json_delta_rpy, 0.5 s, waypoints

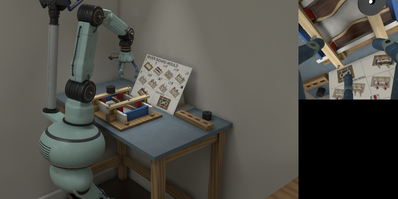R 348 107 219, -6 -4 -100, 88 48 -7, 91, tips 0 -54 146, 46 27 146, -46 27 147. Base. Camera -955 -1598 931, 61 70 -37, 75 -66 0

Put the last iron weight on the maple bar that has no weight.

{"arm": {"position": {"x": 108.8, "y": -165.9, "z": -41.8}, "rotation": {"roll": 0.7, "pitch": -1.8, "yaw": 0.0}, "thumb": {"thumb_x": 0.0, "thumb_y": -0.8, "thumb_z": 0.4}, "index": {"index_x": 0.7, "index_y": 0.3, "index_z": 0.3}, "middle": {"middle_x": -0.1, "middle_y": 0.2, "middle_z": 0.0}}, "base": {"forward": -0.1, "left": -0.1, "turn_left": 0.0}}
